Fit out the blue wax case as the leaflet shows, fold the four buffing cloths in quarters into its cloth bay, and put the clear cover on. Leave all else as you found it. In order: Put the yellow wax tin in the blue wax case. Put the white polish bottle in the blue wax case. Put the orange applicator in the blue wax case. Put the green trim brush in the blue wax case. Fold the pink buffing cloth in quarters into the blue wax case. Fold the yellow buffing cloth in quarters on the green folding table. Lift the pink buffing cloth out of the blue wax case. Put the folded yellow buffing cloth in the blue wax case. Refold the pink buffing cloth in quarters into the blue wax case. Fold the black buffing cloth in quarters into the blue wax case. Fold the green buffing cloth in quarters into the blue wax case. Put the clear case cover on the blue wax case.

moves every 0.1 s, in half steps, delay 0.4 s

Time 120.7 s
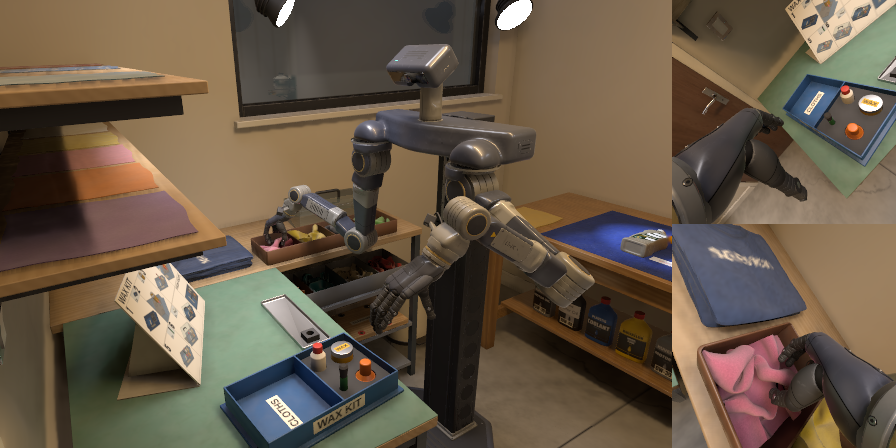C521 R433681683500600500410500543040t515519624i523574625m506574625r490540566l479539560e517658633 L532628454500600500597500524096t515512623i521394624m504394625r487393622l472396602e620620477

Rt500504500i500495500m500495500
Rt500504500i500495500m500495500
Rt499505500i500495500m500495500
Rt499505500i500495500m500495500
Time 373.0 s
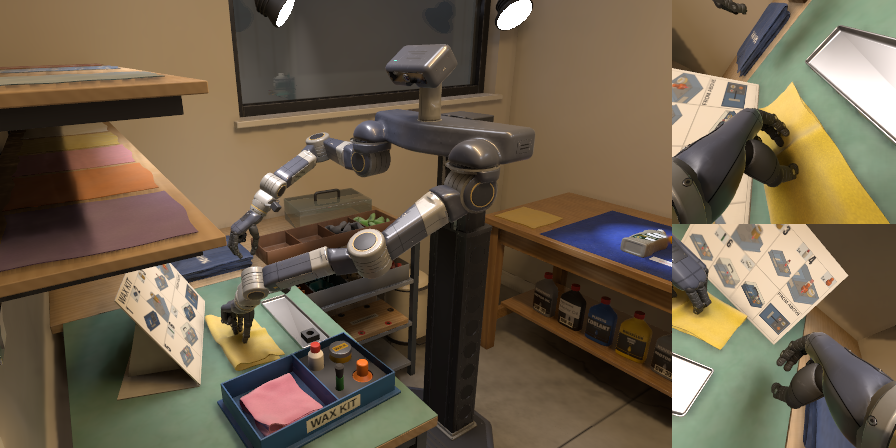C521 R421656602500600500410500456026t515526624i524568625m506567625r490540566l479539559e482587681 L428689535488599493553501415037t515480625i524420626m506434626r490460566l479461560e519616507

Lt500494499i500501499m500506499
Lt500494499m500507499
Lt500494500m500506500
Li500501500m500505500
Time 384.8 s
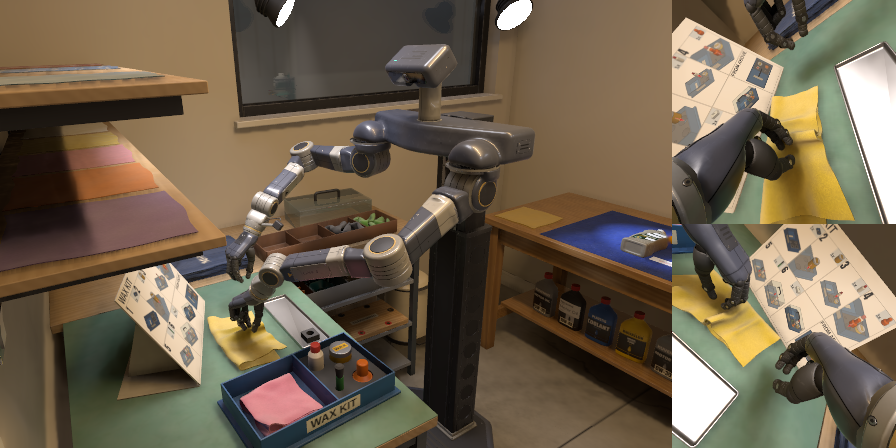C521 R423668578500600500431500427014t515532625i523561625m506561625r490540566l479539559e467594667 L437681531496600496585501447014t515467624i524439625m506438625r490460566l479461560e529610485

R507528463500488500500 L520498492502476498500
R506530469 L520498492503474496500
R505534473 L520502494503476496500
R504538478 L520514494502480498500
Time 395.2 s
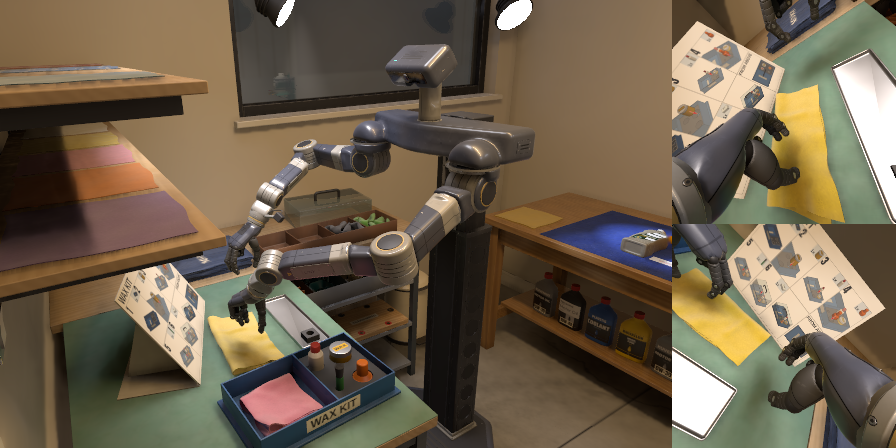C521 R425658586500600500418500443050t515514624i523579626m506579625r491541566l479539559e474590675 L438674524500600501576501435052t515487624i524420625m506420625r490460566l479461560e529608484

R510464551500522500500 L486494511500520502500
R510466551500522500500 L487494514500520502500
R510466551500522500500 L489494512502518502500
R509468547502520500500 L492496511502516500500
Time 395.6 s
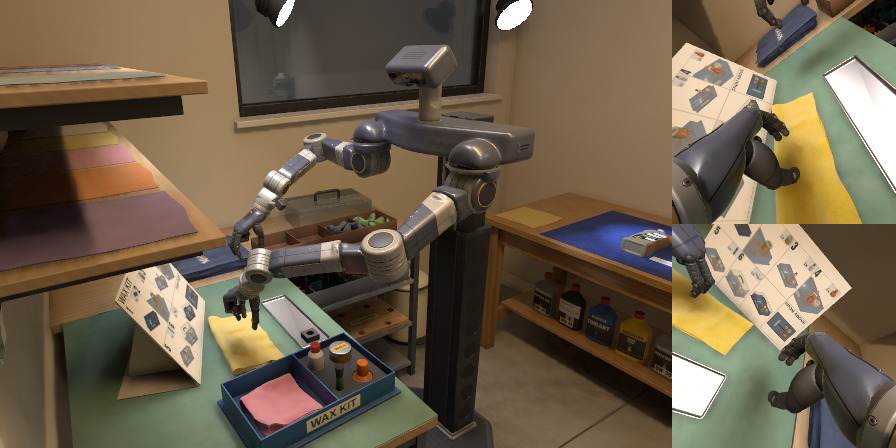C521 R426650599500600500409500460050t515514624i523579626m506579625r491541566l479539559e482585682 L434672527499600501563502423052t515487624i524420625m506420625r490460566l479461560e524609491

R507474536502516498500e520476510 L493496507500512500500
R508482524500512498500e515482507 L495496507500510502500
R504490511e509492506
hold
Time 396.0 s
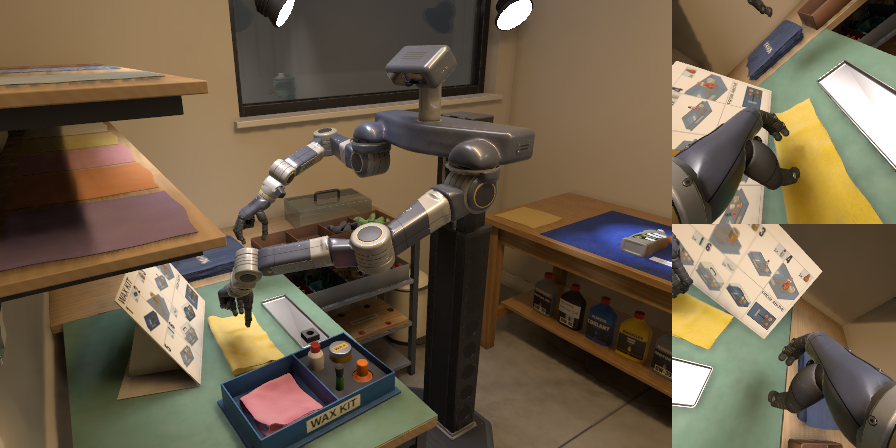C521 R428644609499600500404499473050t515514624i523579626m506579625r491541566l479539559e491581687 L431672530498600502553503415052t515487624i524420625m506420625r490460566l479461560e518608500

R502498500
hold
hold
hold
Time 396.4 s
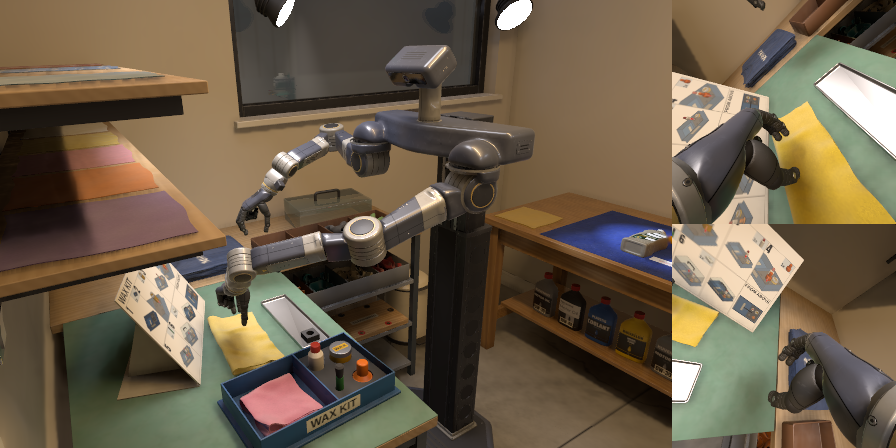C521 R428641614500600500402500480050t515514624i523579626m506579625r491541566l479539559e493579688 L430672531498600502548503412052t515487624i524420625m506420625r490460566l479461560e516607504

L506498501
hold
L506498499
hold
hold
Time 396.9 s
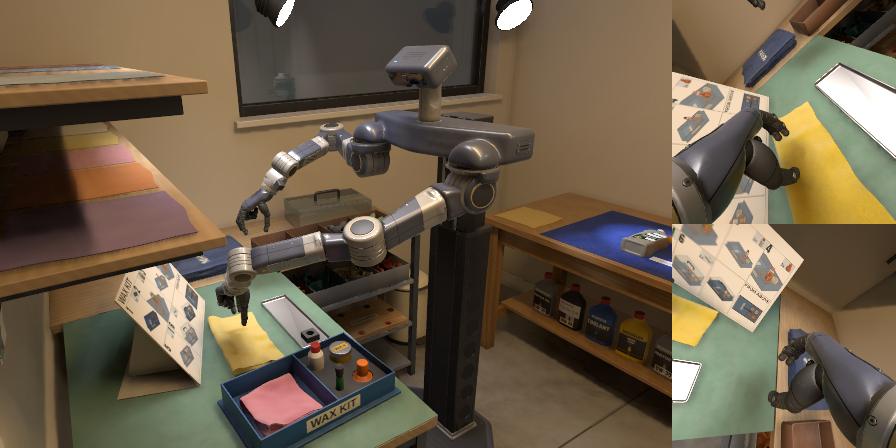C521 R428641614500600500402500480050t515514624i523579626m506579625r491541566l479539559e493579688 L430671531498600502548503412052t515487624i524420625m506420625r490460566l479461560e516607503

hold
R502506498 L504504499
R502520498e496522499 L504520499e496514507
R502534498e496538499 L504536501e496530509
R502544498e496544499 L504544501e496538511
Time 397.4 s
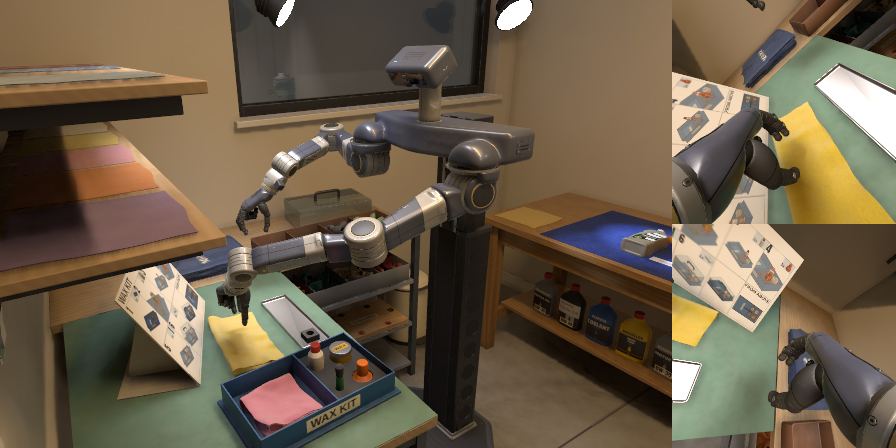C521 R428641614500600500402500480050t515514624i523579626m506579625r491541566l479539559e493579688 L430671531498600502548503412052t515487624i524420625m506420625r490460566l479461560e516607503

R502538500e496538499 L504538501e496534509
R504532501e498534500 L504530501e497532505
R504522499e498528500 L504522499e498530500
R504510499e498516498 Le499520496
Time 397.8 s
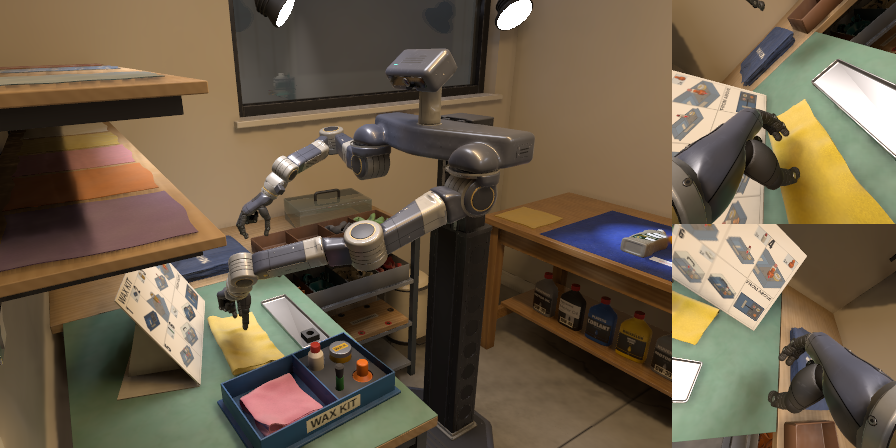C521 R428646614500600500402500480050t515514624i523579626m506579625r491541566l479539559e493585688 L430677531498600502548503412052t515487624i524420625m506420625r490460566l479461560e516612504

hold
hold
hold
L504500501
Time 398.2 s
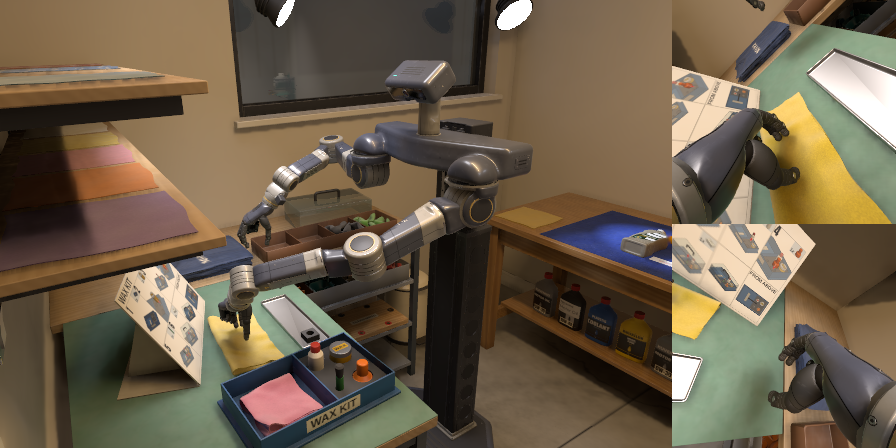C521 R428653614500600500402500480050t515514624i523579626m506579625r491541566l479539559e493591688 L430684531498600502548503412052t515487624i524420625m506420625r490460566l479461560e516619503

L504502501
L504508501
L504514499
L504516499
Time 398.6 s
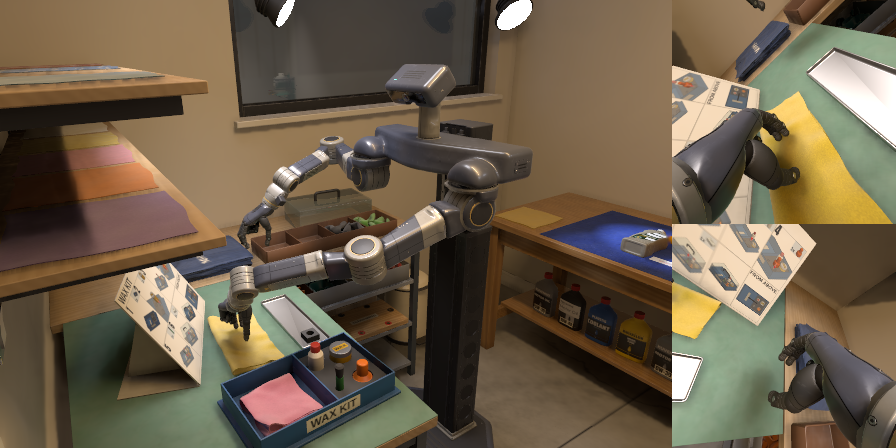C521 R428653614500600500402500480050t515514624i523579626m506579625r491541566l479539559e493591688 L430684531498600502548503412052t515487624i524420625m506420625r490460566l479461560e516618503

L504514501
L504510501
L504506501
L504504501
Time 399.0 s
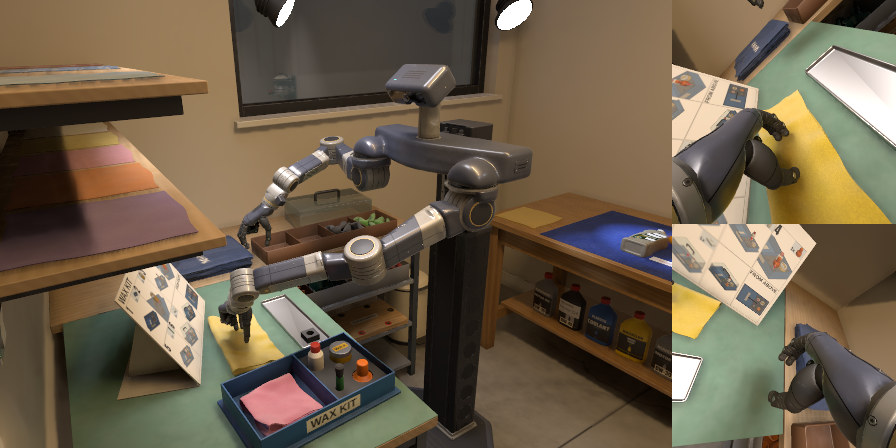C521 R428653614500600500402500480050t515514624i523579626m506579625r491541566l479539559e493591688 L430687531498600502548503412052t515487624i524420625m506420625r490460566l479461560e516620505

L504504499
L504504499
L504504499
L504504499
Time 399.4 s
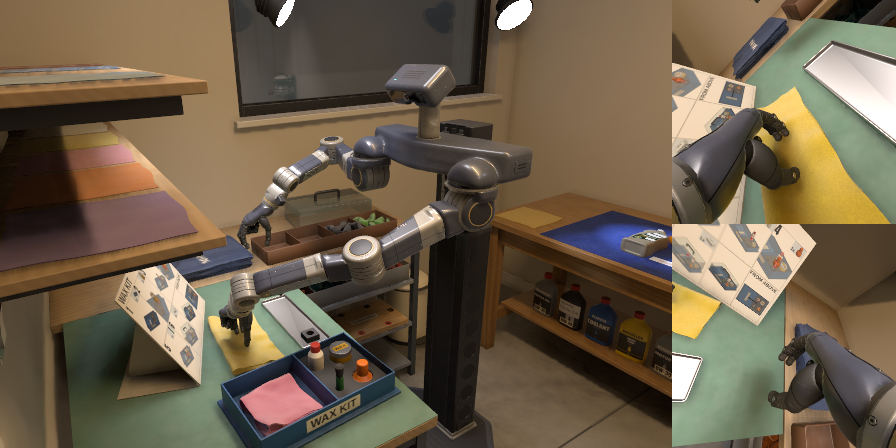C521 R428653614500600500402500480050t515514624i523579626m506579625r491541566l479539559e493591688 L430689531498600502548503412052t515487624i524420625m506420625r490460566l479461560e515620507

hold
hold
hold
hold
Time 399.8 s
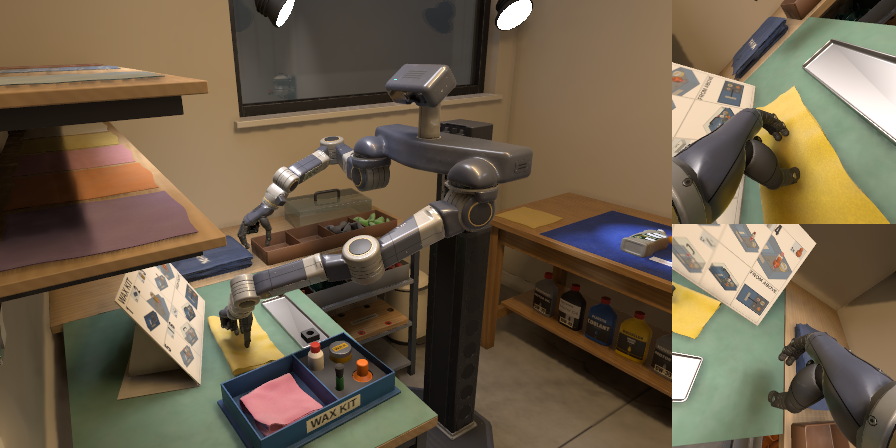C521 R429653614500600500402500480050t515514624i523579626m506579625r491541566l479539559e493591688 L430689531498600502548503412052t515487624i524420625m506420625r490460566l479461560e515620508

hold
Lm500500501
hold
Lt500495500i500504500m500504500
Lt500488500i500512500m500512500
Lt501488499i500505500m500506499r500500499l500500499
Lt502474495i499510498m500510497r500500497l500500497
Lt503464489i498515496m499515494l501500497
Li498516496r500500497
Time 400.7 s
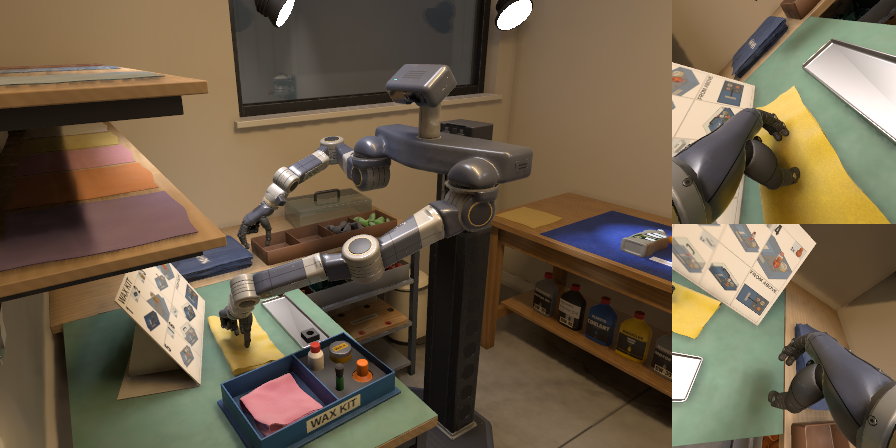C521 R428653614500600500402500480050t515514624i523579626m506579625r491541566l479539559e493591688 L430689531498600502548503412050t515486624i524422625m506422625r490460566l479461560e515620508

Li499512497m500511497r500500497l501499497
Lt500494499i500507499m500507499
Lt499500502i500505500m500504501r500500497
Lt499503502i500504500m500502501r500500497l500500498
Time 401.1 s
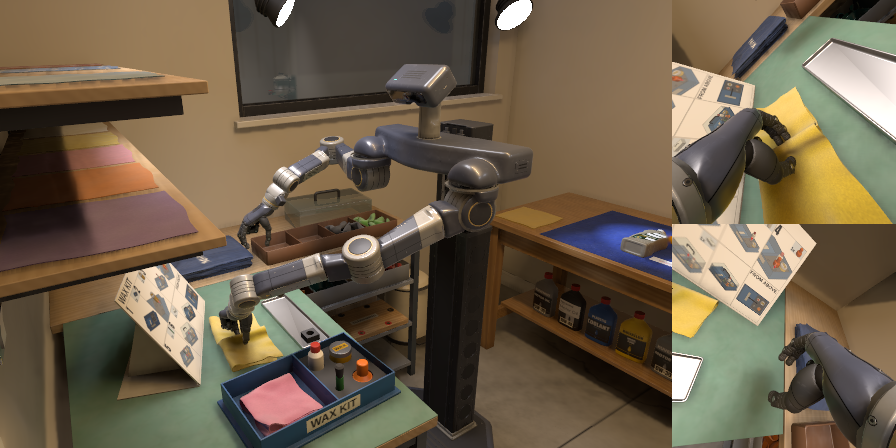C521 R428653614500600500402500480050t515514624i523579626m506579625r491541566l479539559e493591688 L430690531498600502548503412006t517457619i522436623m505437622r490460563l479461557e515620508

Lt499504502i500503500l500500498
Lt499505502m500502500r500499497l500500498
Lt499506502i500501500m500500501r499499499l500499499
L506502499t499506502r499498500l500499500
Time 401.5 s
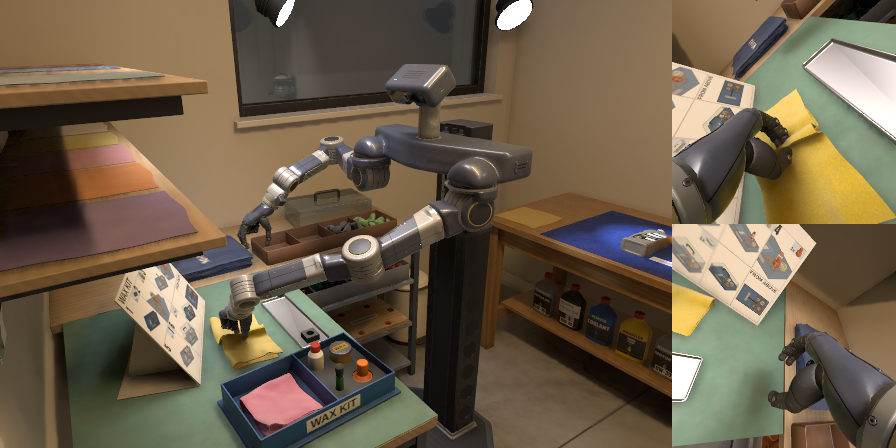C521 R428653614500600500402500480050t515514624i523579626m506579625r491541566l479539559e493591688 L430690531497600502548503412005t517457620i523437624m506438623r490460560l479460554e515620508

Lt499505502i500499501r499499502l500500502
Lt499504502m500499501r500500503l500501503
Lr500501503
Lr500501503l501501503
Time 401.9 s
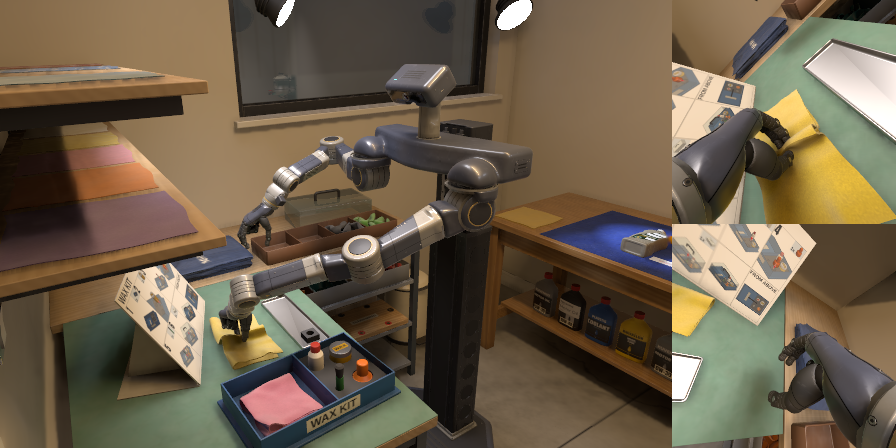C521 R428653614500600500402500480050t515514624i523579626m506579625r491541566l479539559e493591688 L430689531497600502548503412009t516463622i523438624m506439624r490459558l479459552e515620508

Li501500500r500500503
Ll501500502
Lr500500502
Ll500500501
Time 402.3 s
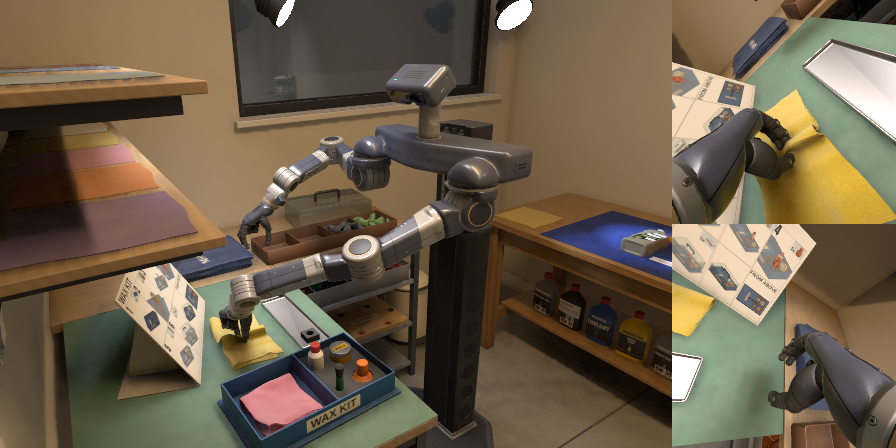C521 R428653614500600500402500480050t515514624i523579626m506579625r491541566l479539559e493591688 L430689531497600502548503412012t516465624i523438625m506439625r490459561l478460555e515620508

Ll500500501
Lt500496499i499503499m500503499
Lt501487496i499507498m500507498r500500498l500500498
Lt502479491i498511496m500510495r500500497
Lt502479492i498511497m500510496l501499498
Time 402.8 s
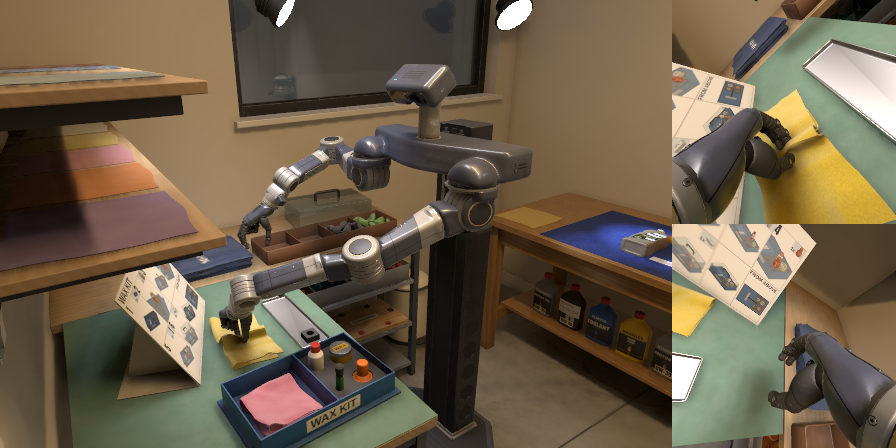C521 R428653614500600500402500480050t515514624i523579626m506579625r491541566l479539559e493591688 L430689531497600502548503412011t516465623i524438625m506439625r490459564l479461558e515620508

Lt502481492r500500497l501499498
Li499510497l501499498
Lt502481492i499511496m499510496r500500497l500500498
Lr500499497l500500498
Li498511496l500500498
Lt502480492i498511496r500499498l500499498
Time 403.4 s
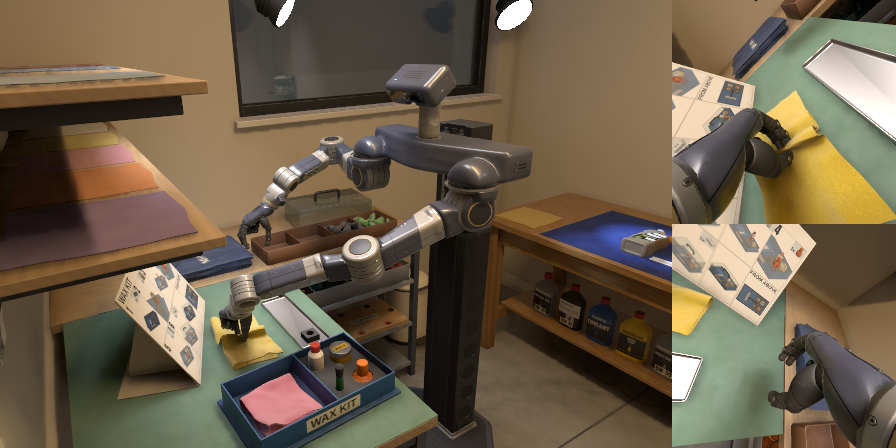C521 R428653614500600500402500480050t515514624i523579626m506579625r491541566l479539559e493591688 L430689531497600502548503412004t516461623i523441625m506442624r490459561l479460555e515620508

Lr500499498
Li499512496m500510496l500499499
Lr499499499
Li498512496
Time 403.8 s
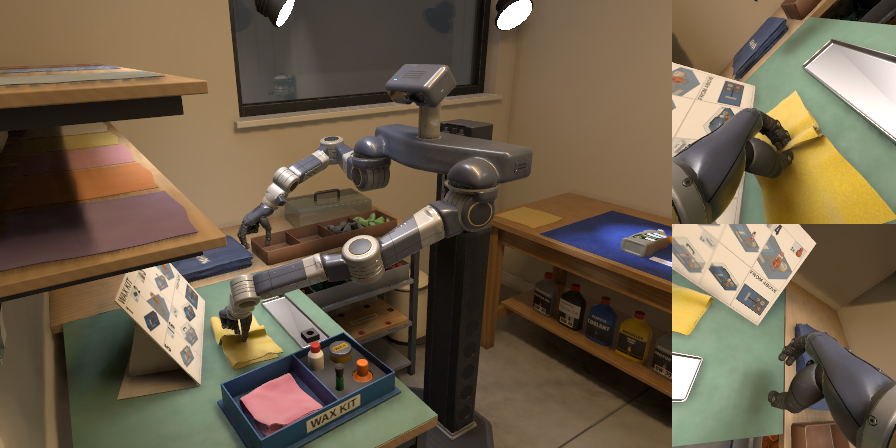C521 R428653614500600500402500480050t515514624i523579626m506579625r491541566l479539559e493591688 L430689531497600502548503412003t516460623i523441625m506443624r490458556l478459551e515620508

Lt502479491m499511495
Lr500499500
hold
L504496499
L505486497i498512495
L505476497
L504466499
L506458501
